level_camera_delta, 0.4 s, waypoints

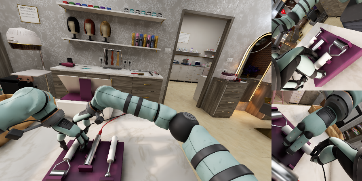R -192 343 339, 0 100 3, -100 0 0, 9, tips 11 28 105, 20 49 105, 4 49 106. L -191 348 268, 0 100 0, -100 0 -9, 43, tips 13 -12 104, 20 -67 105, 5 -68 106. Base. Camera 1281, 4 36 93, 99 -10 0

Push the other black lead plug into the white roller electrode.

R501501507500501500509t501494499i500507500m500506499 L500506501500500500501t500501500i500499500m500501500 B500500500
